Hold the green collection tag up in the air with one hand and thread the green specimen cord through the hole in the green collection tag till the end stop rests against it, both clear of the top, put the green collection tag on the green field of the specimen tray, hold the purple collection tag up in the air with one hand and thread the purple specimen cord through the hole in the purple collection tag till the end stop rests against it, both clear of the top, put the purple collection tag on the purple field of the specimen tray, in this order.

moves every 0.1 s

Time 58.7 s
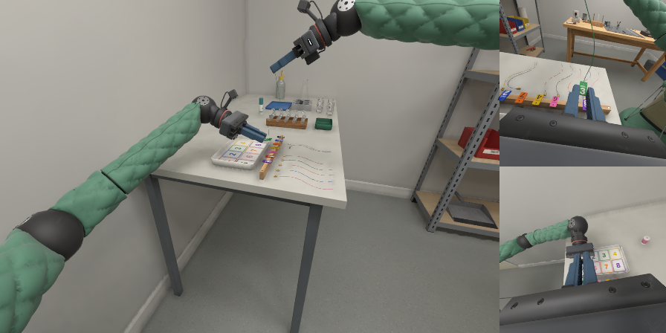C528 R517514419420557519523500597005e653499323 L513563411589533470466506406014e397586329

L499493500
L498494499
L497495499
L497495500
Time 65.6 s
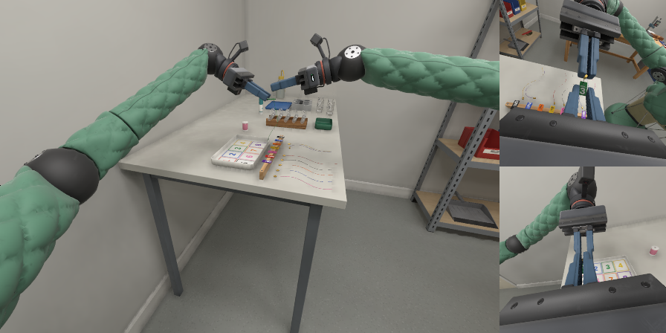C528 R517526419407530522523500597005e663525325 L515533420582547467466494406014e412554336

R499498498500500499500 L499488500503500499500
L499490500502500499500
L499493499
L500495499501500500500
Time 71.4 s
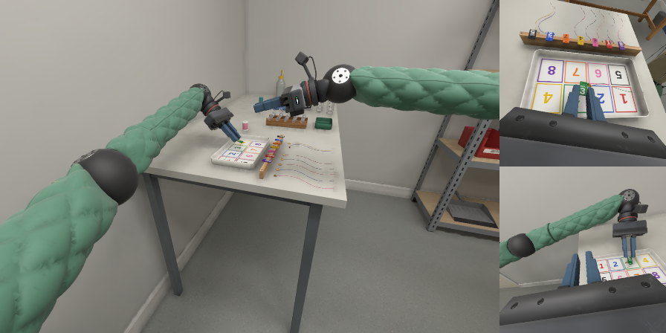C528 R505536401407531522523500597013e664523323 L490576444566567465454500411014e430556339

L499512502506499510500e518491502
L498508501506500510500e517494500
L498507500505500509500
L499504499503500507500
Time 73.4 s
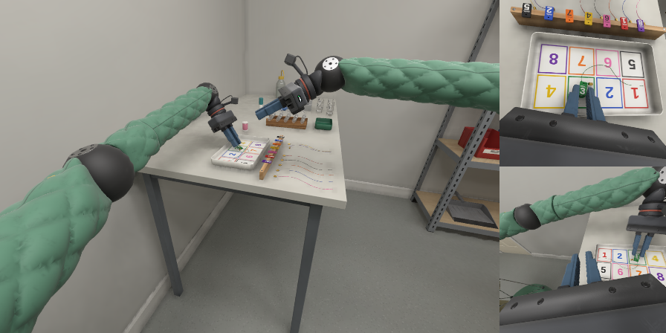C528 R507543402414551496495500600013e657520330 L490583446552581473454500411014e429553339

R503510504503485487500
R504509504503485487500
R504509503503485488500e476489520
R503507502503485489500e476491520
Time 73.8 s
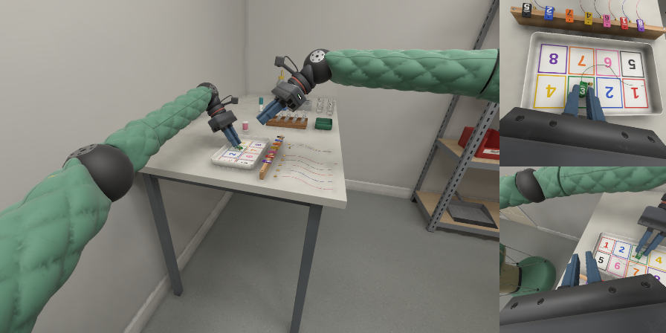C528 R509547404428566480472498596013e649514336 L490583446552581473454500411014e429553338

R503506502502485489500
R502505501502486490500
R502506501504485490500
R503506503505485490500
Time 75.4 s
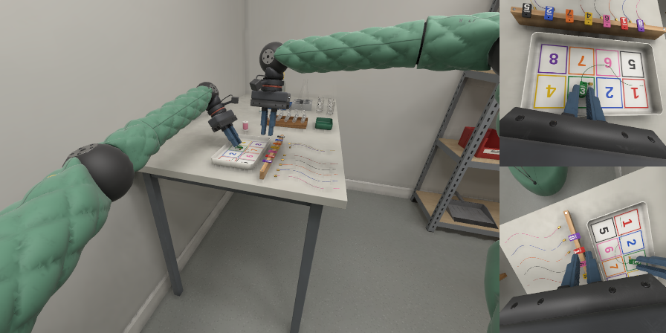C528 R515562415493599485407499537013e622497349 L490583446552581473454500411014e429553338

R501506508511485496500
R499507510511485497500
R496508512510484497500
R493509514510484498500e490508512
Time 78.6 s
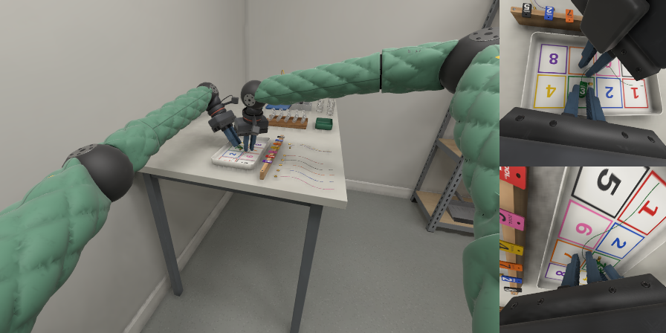C528 R500585441491596526406500465013e611505360 L490583446552581473454500411014e429553338

hold
R499498499500500500497
R500498499500500500497
hold
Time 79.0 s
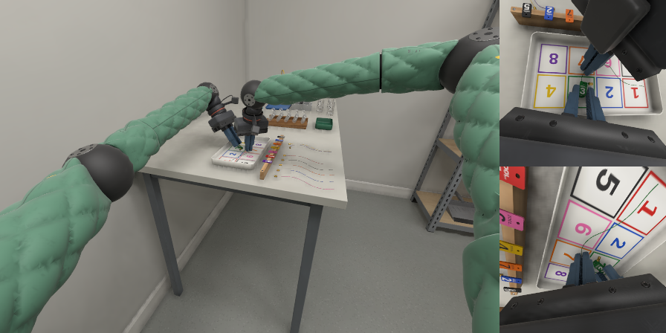C528 R500585441491596526406500465002e611505360 L490583446552581473454500411014e429553338

R500498499500500500497
hold
hold
hold
hold
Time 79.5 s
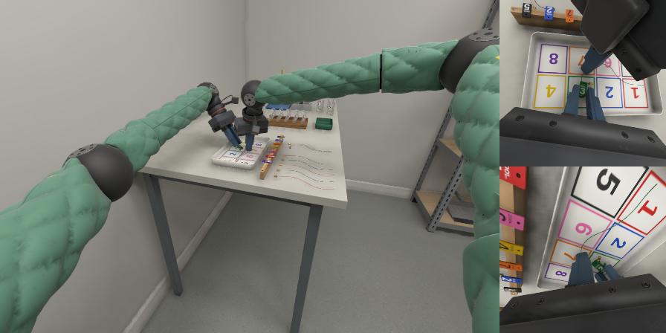C528 R500585441491596526406500465000e611505360 L490583446552581473454500411014e429553338

R499498498500499500500
R498498497500498500500
R498498496500496500500
R498498496500494500500
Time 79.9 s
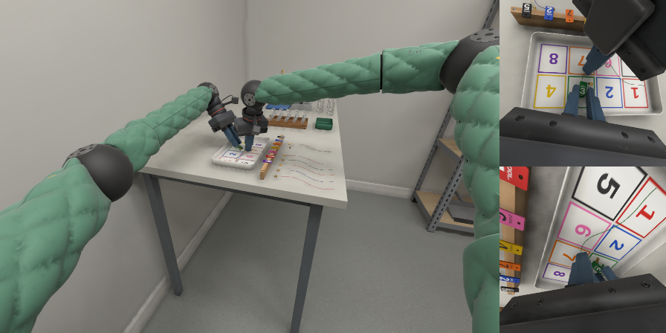C528 R500585440489596525408500461000e611506360 L490583446552581473454500411014e429553338

R497498495500493500500
R497498495500492500500
R497498495500492500500
R498498495500493500500e500511505
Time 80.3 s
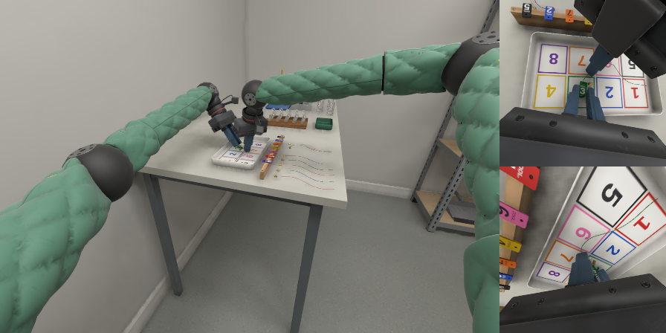C528 R498585438486596524413500451000e612507360 L490583446552581473454500411014e429553338

R498498495500494500500
R498499496500496500500
hold
hold
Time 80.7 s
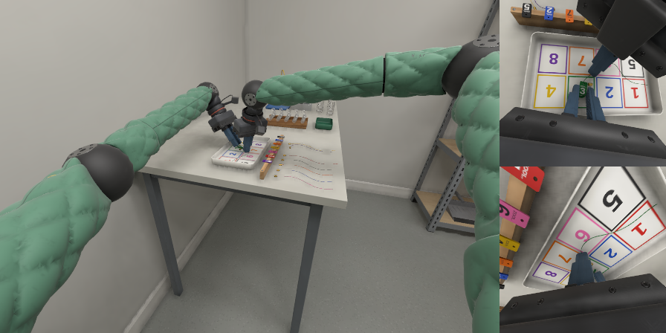C528 R498585437485596523415500447000e613508360 L490583446552581473454500411014e429553338

hold
hold
hold
hold
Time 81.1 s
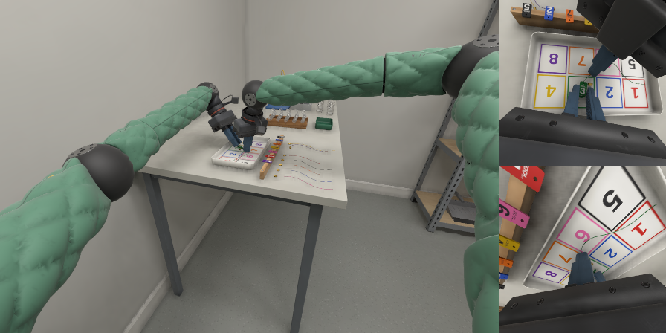C528 R498585437485596523415500447000e613508360 L490583446552581473454500411014e429553338

R500498498
R500498497
R500498497501501500500
R499498497501502500500
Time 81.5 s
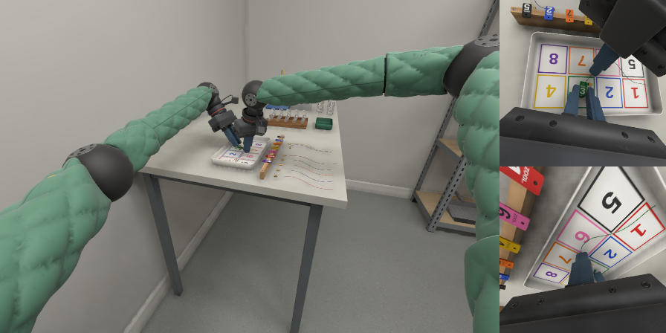C528 R498585437485596524415500447000e613508360 L490583446552581473454500411014e429553338

R499498497500502500500
R499498497
hold
hold
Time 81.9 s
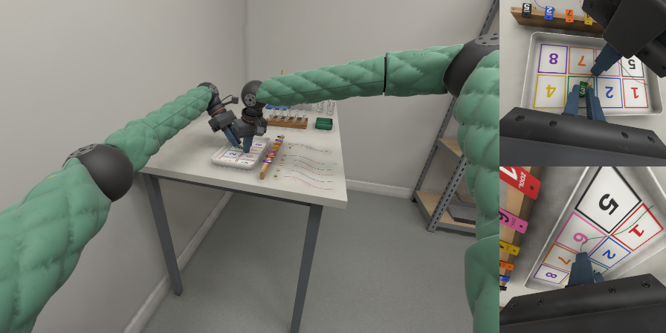C528 R498585436486596524414500449000e613507360 L490583446552581473454500411014e429553338

hold
hold
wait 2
R500498498
R500498498500501500500 L499498497
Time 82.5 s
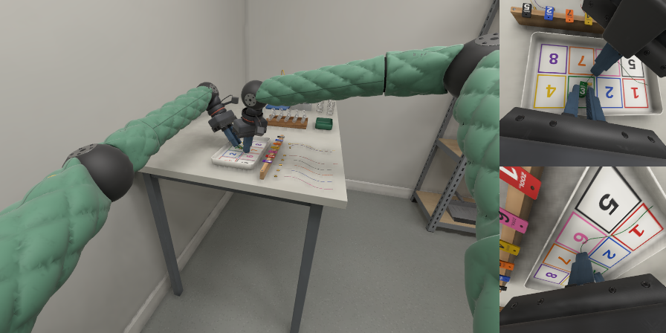C528 R498585436486596524414500449000e613507360 L490583446552581473454500411014e429553338

L499497497
R500498498
L500497497
hold
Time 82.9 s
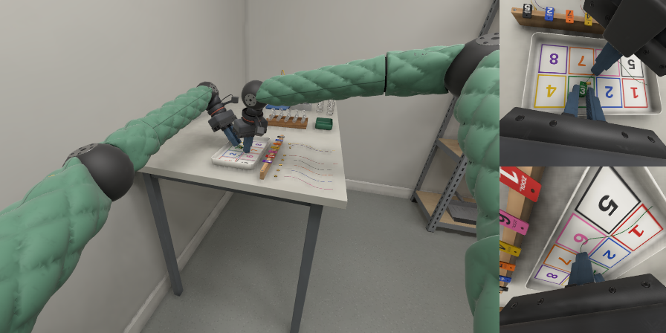C528 R498585436486596524414500449000e614507360 L490582446552581473454500411014e429553338

hold
L499498496
hold
hold
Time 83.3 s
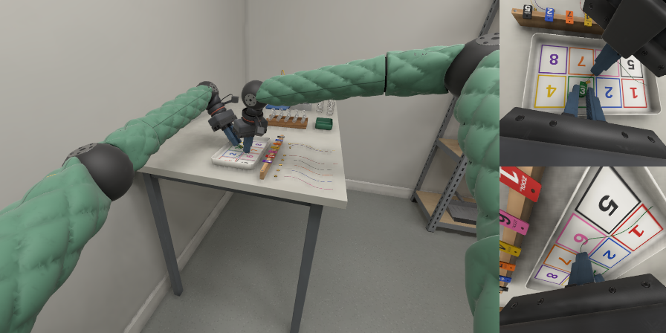C528 R498585436486596524414500449000e614507360 L490582446552581473454500411014e429553338

hold
hold
R500499498500501499500
hold
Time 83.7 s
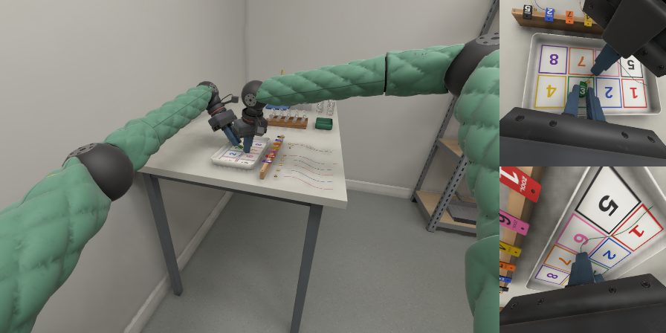C528 R498585436487596524413500450000e613507360 L490582446552581473454500411014e429553338

R500498498
R501498498
R501498497
hold
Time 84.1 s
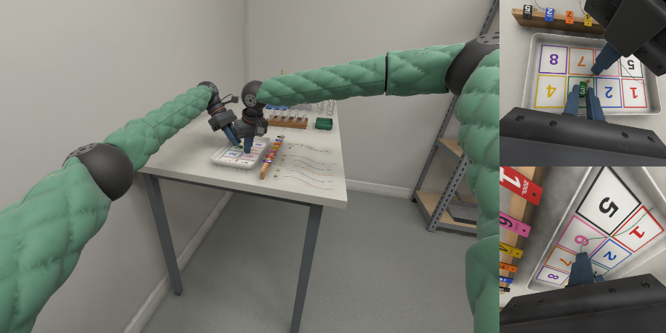C528 R499585435487596524413500450000e614507359 L490582446552581473454500411014e429553338

R500498498
hold
R500498499
hold
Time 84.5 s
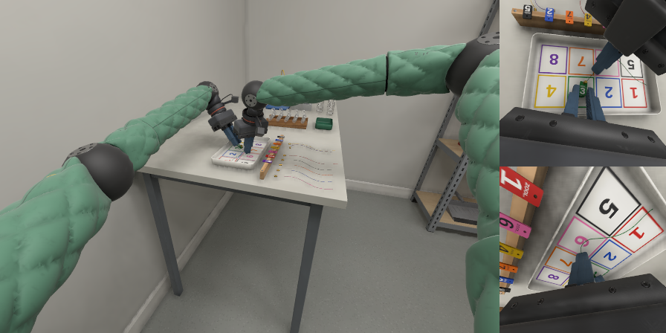C528 R499585435487596524413500450000e614507359 L490582446552581473454500411014e429553338

hold
hold
L499499497499500499500
L499499497498500497500
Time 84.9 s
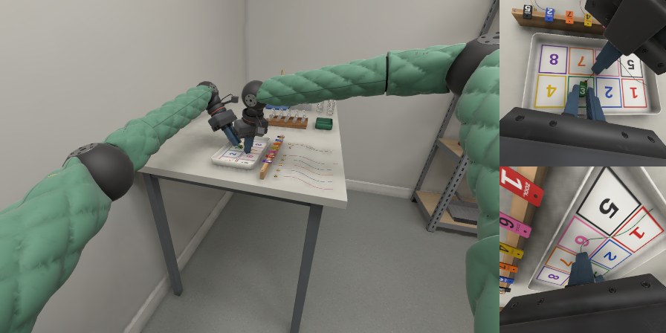C528 R499585435487596524413500450000e614507359 L490582446553580473454500411014e430553338

R500498498500499500500 L500500496497500495500
L500501496497500494500
L500500495497500493500
L499500494496500493500
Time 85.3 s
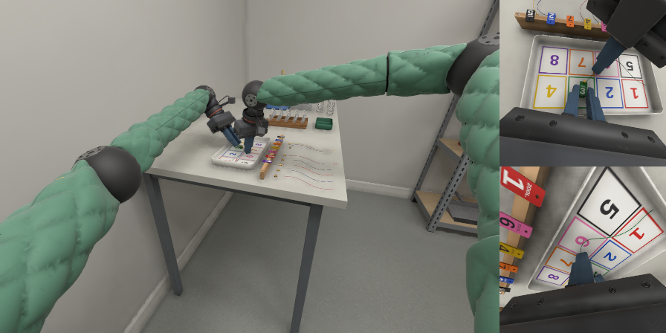C528 R499585435487596524414500449000e614507359 L490583446559574469454500411014e433555339

R500498498 L498500494497500494500
R500498498501500501500 L500499494498500496500
hold
L500499493
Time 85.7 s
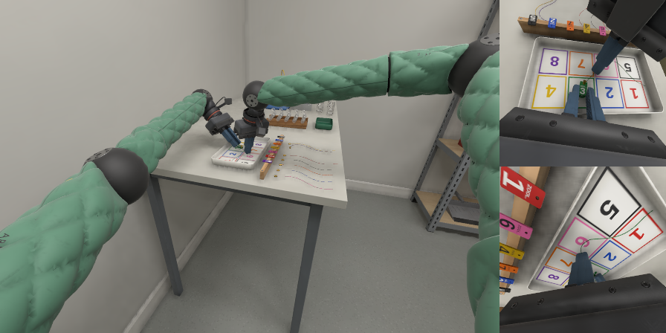C528 R499585435486596524414500449000e615507359 L490583446564569466454499411014e436555339

hold
hold
hold
hold
hold
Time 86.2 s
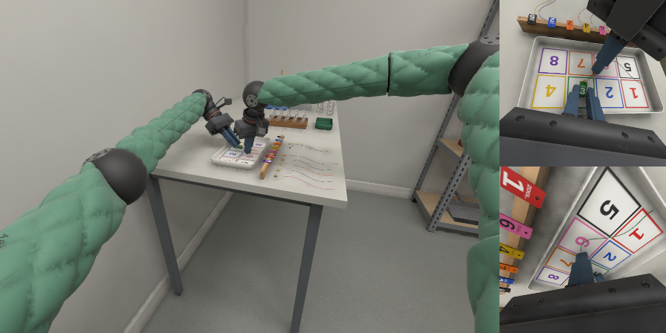C528 R499585435486596524414500449000e615507359 L490583446564569466454499411014e435556339

R500498499500500500512 L500498493500500500510
hold
hold
hold
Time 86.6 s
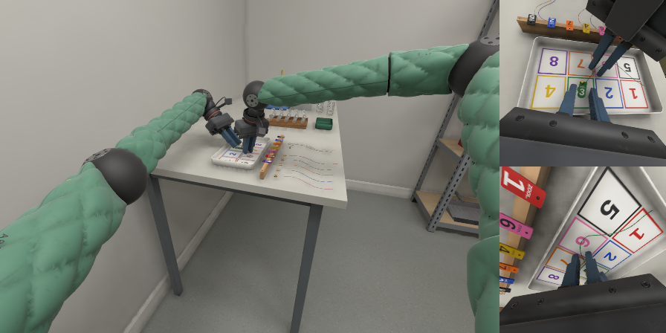C528 R499585435486596524414500449012e615507359 L490583446564569466454499411024e435556339

hold
hold
R501494498 L499496494
R503490497 L499493494
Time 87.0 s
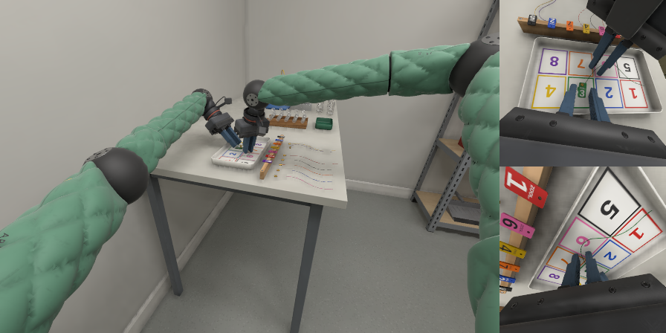C528 R500584435486596524414500449012e615507359 L490582446564569466454499411024e436555339

R503489497 L500492493
R502491498 L500493493
R502492498 L499494493
R502493498 L500493493501500500500
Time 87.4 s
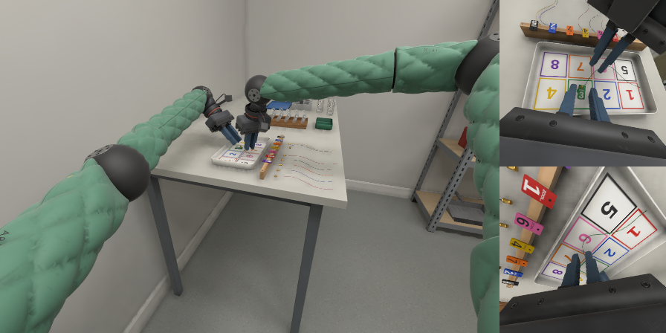C528 R501581434486596524414500449012e616506357 L490580446564569466454499411024e437554339

R502493498 L500492493e517504500
R502492498 L500492493e525508501
R503492498 L500497492e527508502
R503492498 L500497492e526503501
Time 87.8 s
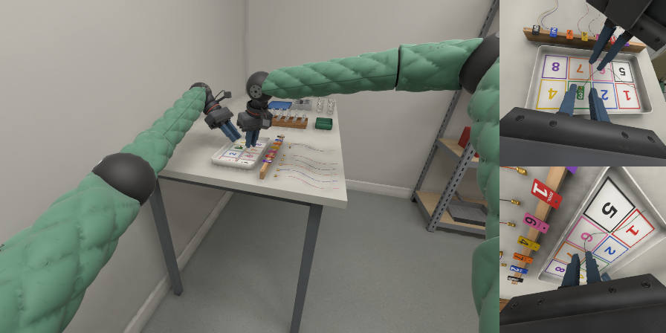C528 R502578434486596524414500449012e618505357 L489577446564570467454500411024e439558339

R503489498 L501495492e526497501
R504487497500500499500 L501494492e524492500
R504488497
R503489497 L501498493
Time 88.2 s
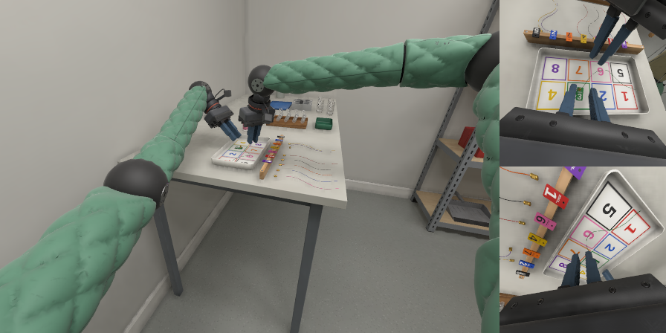C528 R504574433486596524414500449012e619504355 L489576446564569467454500411024e445561339

R502493498
hold
hold
hold
hold
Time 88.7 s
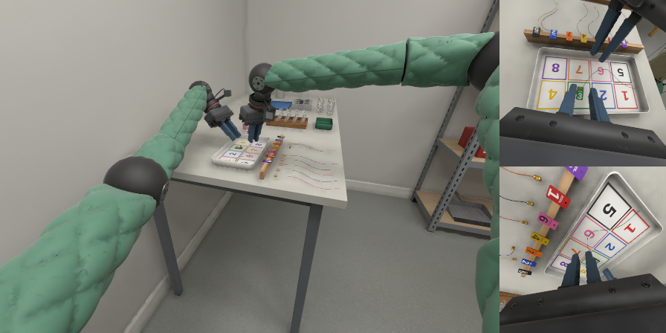C528 R504573433486596524414500449012e619504355 L489576446564570467454500411024e445560339

R500498498499499500516 L505497507505494497504
R499498496498497499500 L510497520510488495500
R499499493496495497500 L510496519509488495500
R499500490494493496500 L507496512506491496500
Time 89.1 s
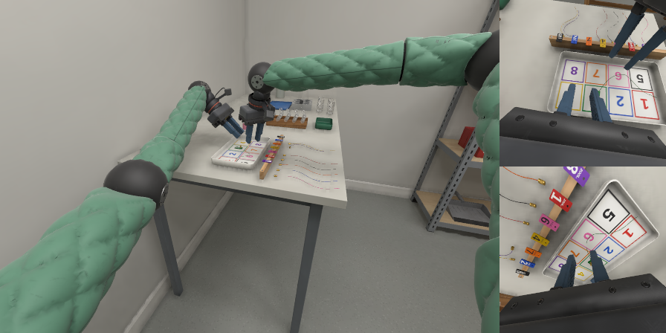C528 R504573431488597519417500445028e618504355 L493575455571568483467511406028e445562339

R499500487492492495500 L504494503503493497500
R499500486491490493500e485506512 L502496496501496498500
R498501485490488492500 L499496494499497498500
R499501484490488491500 L500495494498497498500
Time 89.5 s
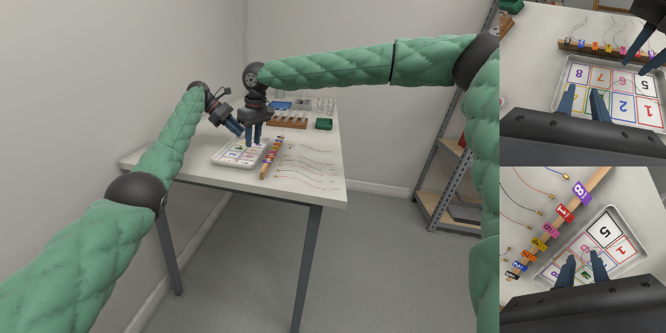C528 R504575426496600504427500432028e614504358 L493574455574566488473513404028e443569339

R500500483490488490500 L500495494e496494499
R500500484491488490500 L500495494499498499500e496494500
R500500484491488490500 L498495494498497498500e495495501
R500499485492489490500 L499495494498498498500
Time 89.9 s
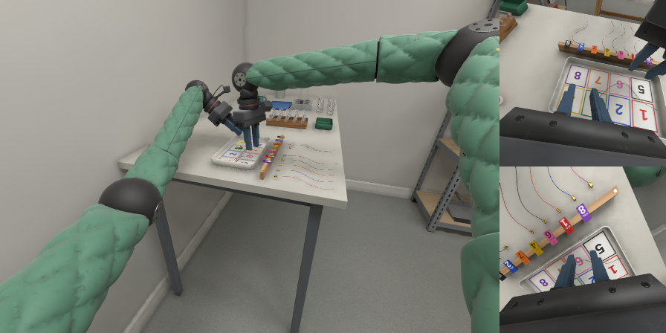C528 R504575419511599491440500420028e607502360 L494573454575565489477511403028e439572339

R501501485492488489500 L498498493498499499500
R501500486493488489500 L499496491497500500500e499493499
R500499486494488488500 L498497489497500500500e496495501
R500499486494488488500 L496497489497500500500e496496500
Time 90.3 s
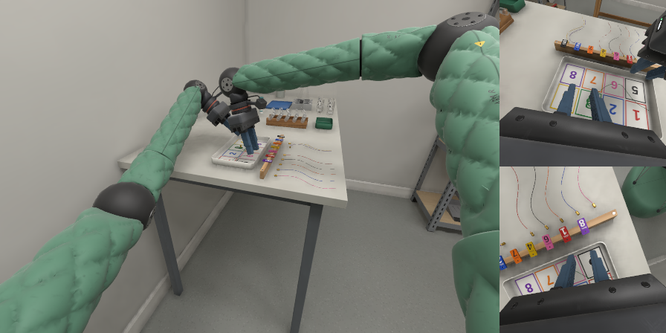C528 R505576413530594485456500410028e599500362 L493572451576564487477507403028e436575338

R500498487495489489500 L496497489497500500500e498495501
R501499489496491490500 L498499489497501501500e498493501
R501499491497492492500 L498499490497502501500
R500499493497494494500 L496499491498502501500
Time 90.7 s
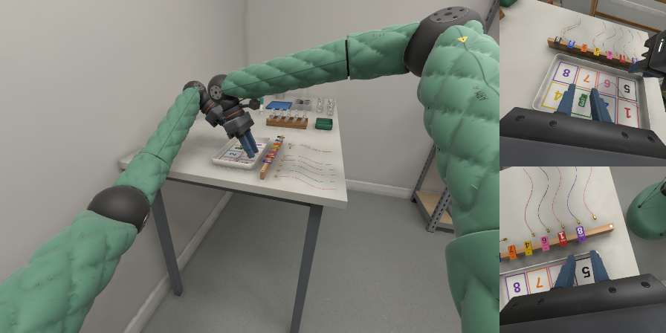C528 R505576410543589485467500406028e592497363 L492572448575565483476503403028e433577338

R500498495498496496500 L498498493498501501500e500489501
L499499495e500489502
R500498498 Le503490502
hold
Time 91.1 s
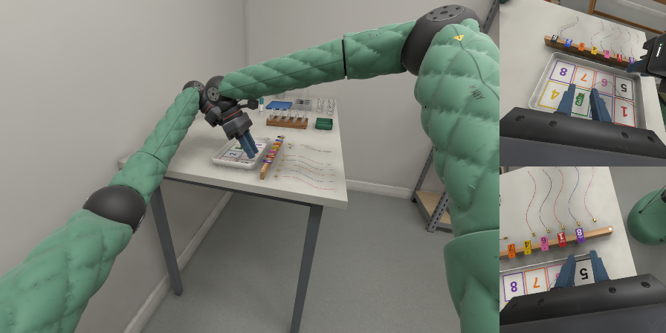C528 R505576409547587485470499405028e590497364 L492572446574565482475501403028e431576338

hold
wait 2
R502501498501500499500
R506503496
R510506495
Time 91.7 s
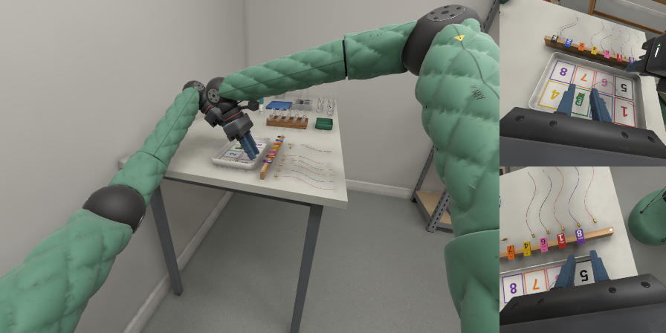C528 R507577408548587485470500405028e591497363 L492572446574565482475501403028e431576338

R512507495
R511506495
R508504495
R505503497
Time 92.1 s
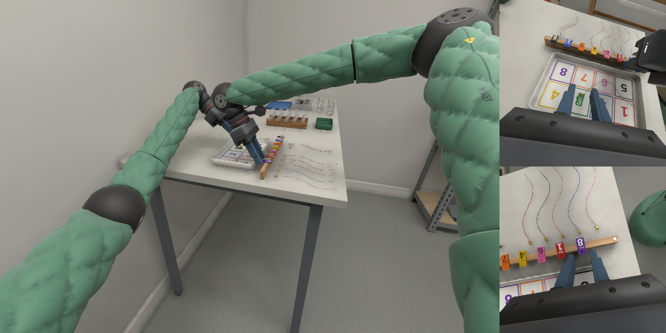C528 R511580407548587485470500405028e596498363 L491572446574565482475501403028e430576338

R503501498
hold
hold
R500498498500500499496
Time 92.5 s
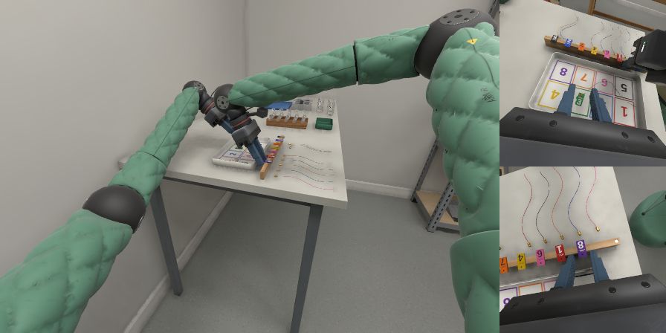C528 R512581406548587485470500405028e597498362 L491572446574565482475501403028e430576338

hold
hold
R500498499500500500496
hold
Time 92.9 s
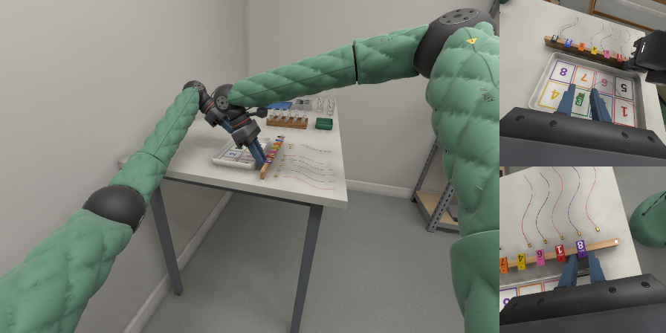C528 R512581406548586485470500405020e596498362 L492572446574565482475501403028e430576338

R500498499500500500496
hold
R500499499500500500496
hold
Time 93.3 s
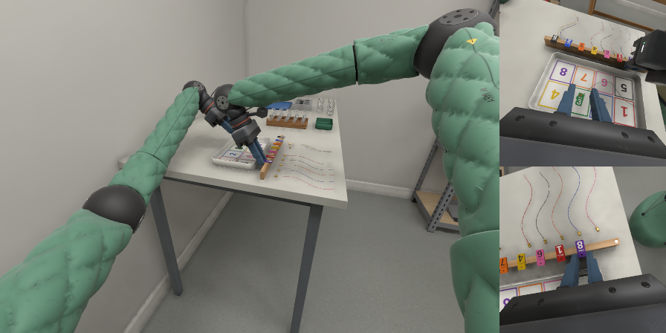C528 R512581406548586485470500405015e596498363 L492572446574565482475501403028e430576338

R500498499501500500496
hold
hold
R498493499500500501500 L502496503502498499500
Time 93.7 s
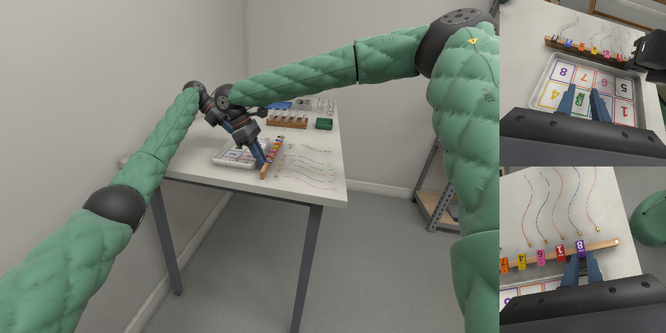C528 R512581407548587485470501405015e597498362 L492572446574565482476501403028e430576338

R496488500501501502500e497505504 L504495507503496497500e504489502
R497483503501504503500 L506495504502497498500e502489500
R499483505501508503500 L505497499e503491500
R504486507501513503500 L507498496499499500500
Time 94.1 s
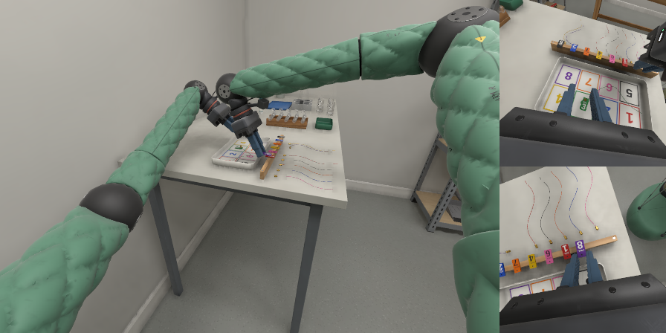C528 R512575409543589483462501408015e598498362 L494572448576564486479503402028e429575338

R508491508501516502500 L509497495
R510495509500518501500 L512497494498499500500
R511497508500519501500 L512498494e509494502
R512497509500520500500 L512498495499498500500e504493502
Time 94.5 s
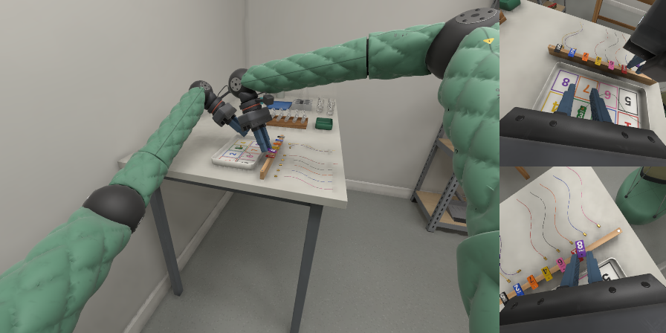C528 R516573412536590473441500420015e602498360 L499571447576564485480501402028e430576338

R512496508500519500500 L511497497e505493500
R512496508499519500500 L512496498500497499500
R513496508499520500500 L514496498500497499500
R513496508499520500500 L514496499500497499500
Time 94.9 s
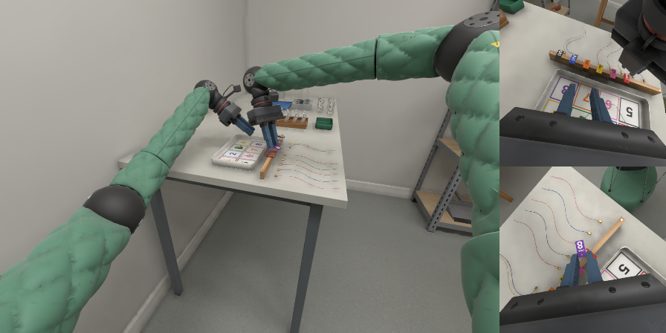C528 R522572417525589462417499444015e606500360 L505570447577563489485501401028e430576338

R513495508499519500500 L514496499500497499500
R514495508499519499500 L513497499500497499500
R514495508499519498500 L513497499500497499500
R514495507498518498500e505510503 L513496499500497499500
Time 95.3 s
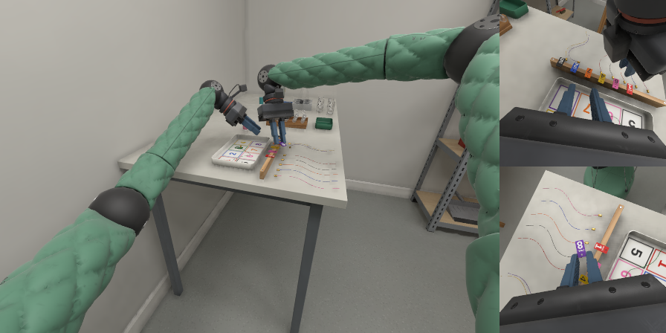C528 R528571421514588455405499469015e610500358 L511570447578562492489500401028e432578338

R514495507498519499500 L513496499500497499500
R514495507499519499500 L514496499500497499500
R514495507499519499500 L514496498500497499500
R513496508499519499500 L513496498500497499500
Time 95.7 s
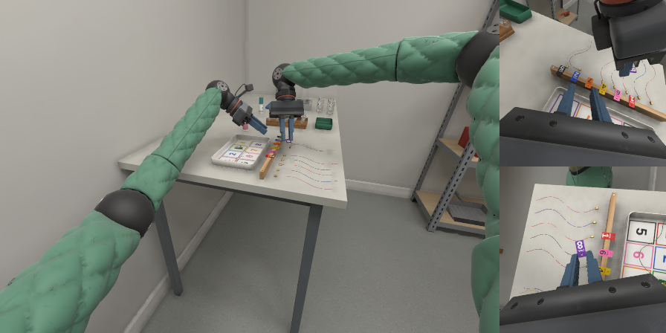C528 R534570425502587450400500497015e615502356 L517569447579561495494500400028e434579338

R512497509500519500500 L512496499500497499500
R511496511501519500500 L513496500500497499500
R511496510500519500500 L513496499500497499500
R511497510500519500500 L513497499500497499500
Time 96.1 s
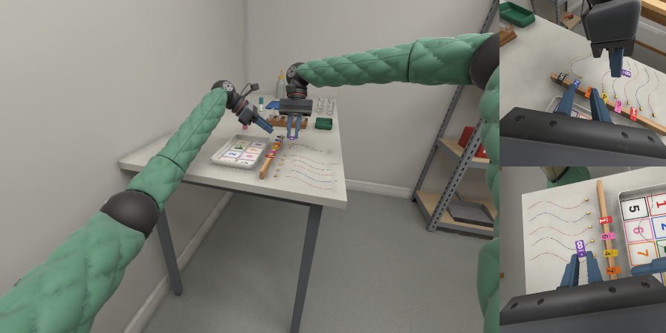C528 R539569430487587452403500526015e620503354 L522568448580560498498500400028e437580338

R511497511500519500500 L513497499500497499500
R511496511501519500500 L514496499500497499500
R511496511501520500500 L513496499500497499500
R511496511501520500500 L513496499501497499500
